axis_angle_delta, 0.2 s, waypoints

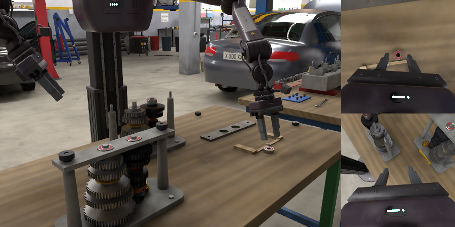R 405 -330 246, 18 54 -82, 95 -31 0, 53. L 625 290 62, 29 0 -96, -1 -100 0, 50. Base. Camera 1292 -513 439, -82 50 -29, 53 85 -1

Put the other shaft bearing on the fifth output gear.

right position: 0.0 0.0 0.0; rotation: -0.19 0.60 0.77 0.4
left position: -0.1 -0.2 -0.8
base: -0.1 0.0 0.0
